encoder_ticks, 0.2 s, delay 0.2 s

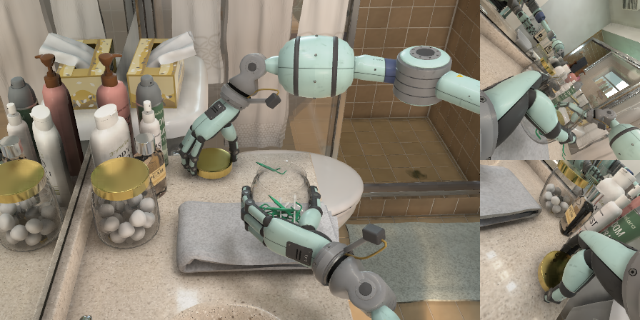R joints 87 59 -90 49 114 -58 -43, 648 -544 19, -1 -1 -100, 91 42 -1, 80, tips 16 0 125, 21 95 125, 4 96 125, -12 90 122. L joints 55 -1 -70 88 -6 -27 145, 534 -298 139, -2 -100 1, -100 2 0, 89, tips 16 2 124, 22 -105 120, 4 -99 127, -12 -105 121. Torso joints 382. Camera 635 342 688, -4 -80 -60, -100 5 1
3039,2724,1023,2602,3350,1393,1553,80,16,0,125,21,95,125,4,96,125,-12,90,122,2674,2037,1254,3052,1979,1737,3700,89,16,2,124,22,-105,120,4,-99,127,-12,-105,121,382

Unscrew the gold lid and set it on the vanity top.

3027,2723,1027,2599,3353,1400,1547,65,16,22,125,19,81,126,4,89,125,-12,88,122,2676,2037,1253,3052,1980,1736,3700,74,11,-32,122,22,-88,124,5,-76,125,-10,-93,124,382
